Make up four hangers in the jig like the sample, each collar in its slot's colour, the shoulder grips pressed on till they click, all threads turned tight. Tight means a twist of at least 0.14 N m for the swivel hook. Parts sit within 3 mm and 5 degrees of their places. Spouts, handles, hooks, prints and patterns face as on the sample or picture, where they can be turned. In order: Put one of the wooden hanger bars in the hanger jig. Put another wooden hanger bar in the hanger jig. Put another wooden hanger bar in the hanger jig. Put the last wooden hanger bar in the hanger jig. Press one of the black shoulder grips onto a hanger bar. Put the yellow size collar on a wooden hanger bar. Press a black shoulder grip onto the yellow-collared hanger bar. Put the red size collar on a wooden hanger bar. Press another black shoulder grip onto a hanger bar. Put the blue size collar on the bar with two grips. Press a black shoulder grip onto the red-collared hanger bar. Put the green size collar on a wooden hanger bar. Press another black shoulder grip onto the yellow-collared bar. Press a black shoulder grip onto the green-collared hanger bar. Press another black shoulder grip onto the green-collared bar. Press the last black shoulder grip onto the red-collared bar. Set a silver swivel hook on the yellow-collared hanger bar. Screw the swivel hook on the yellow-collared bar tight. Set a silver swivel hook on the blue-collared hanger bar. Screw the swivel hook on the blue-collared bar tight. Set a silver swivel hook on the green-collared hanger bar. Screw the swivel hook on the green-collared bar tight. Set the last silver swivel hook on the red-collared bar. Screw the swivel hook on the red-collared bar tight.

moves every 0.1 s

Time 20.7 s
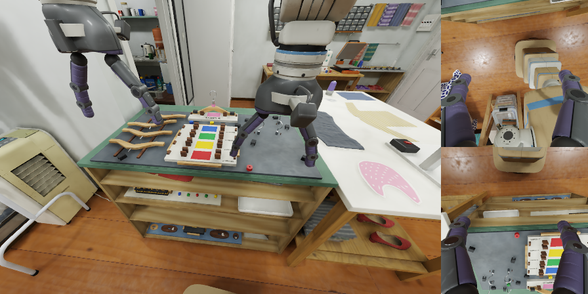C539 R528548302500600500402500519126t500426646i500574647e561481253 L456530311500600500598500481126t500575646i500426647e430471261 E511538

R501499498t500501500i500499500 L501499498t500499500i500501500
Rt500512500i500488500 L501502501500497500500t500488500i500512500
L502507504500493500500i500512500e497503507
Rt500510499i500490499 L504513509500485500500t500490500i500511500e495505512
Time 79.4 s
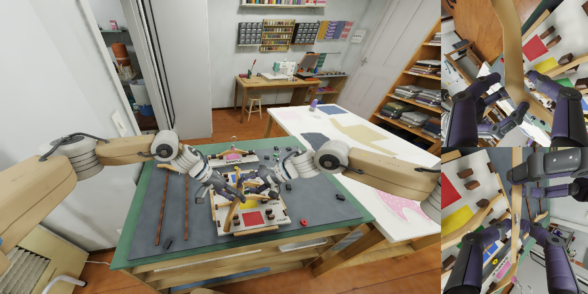C539 R524616332428568514435427520005t500490645i500511646e605552277 L517616320570571487444565551041t500529646i500472647e418557309 E511538

L490488501499499501500
R502494497497503498500 L483482502496495503500
R505491496494506495500 L479479503491489506500
R509492493489511491500 L479484503485481511500
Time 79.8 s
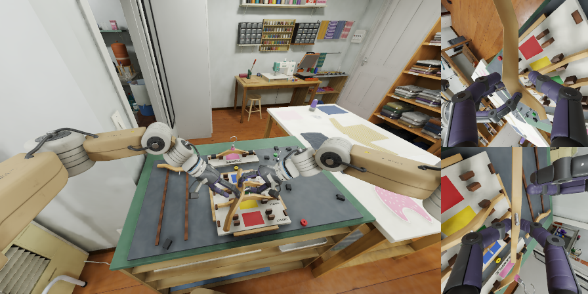C539 R525615332431571514433430526005t500490645i500511646e605551277 L511611322567573488437565542041t500529646i500472647e413553308 E511538

R511496491484515488500 L482490502480475514500
R513500490482518487500 L484494501479472516500
R514503491483520486500 L485495502482473515500
R513506490485521485500 L488497501487478511500
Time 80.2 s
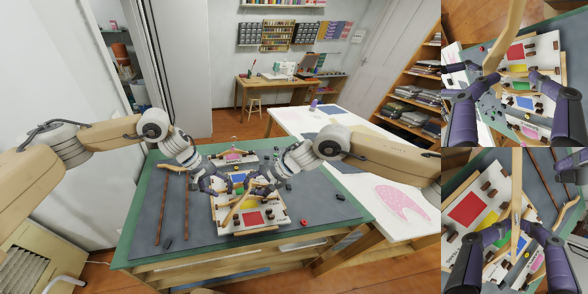C539 R530615329448585511433452556005t500490645i500511646e602545279 L503608323556582489417556497041t500529646i500472647e414548310 E511538

R513507490486521485500 L492498500492485508500
R512509490487522485500 L496499499496493504500
R512511490488523484500e473492510
R512513490489523484500e471490510
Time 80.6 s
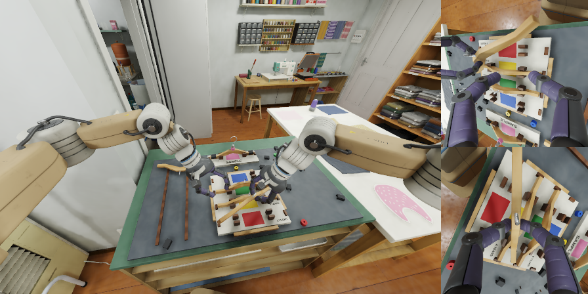C539 R536620325470595506448478583005t500490645i500511646e594542283 L501608324551585490415549481041t500529646i500472647e415547310 E511538

R511514491491523484500e469488509
R510516492493523484500e466490508
R509517494495522485500e465496506
R506515495497516489500e471500504
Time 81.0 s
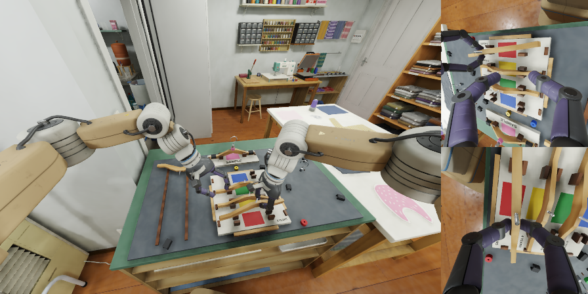C539 R541627322493600501475497597005t500490645i500511646e581538285 L501608324551585490415549482041t500529646i500472647e415547310 E511538

R503513496499510493500e480505502
R501506497500505497500e489506502
R501502497
hold
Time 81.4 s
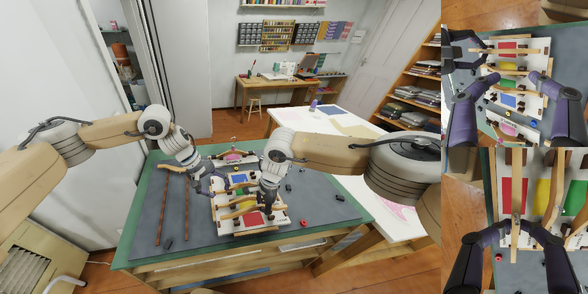C539 R542632322500600501484499599005t500490645i500511646e577541286 L501609324551585490415549482041t500529646i500472647e416547310 E511538

hold
hold
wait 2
R502498498
hold
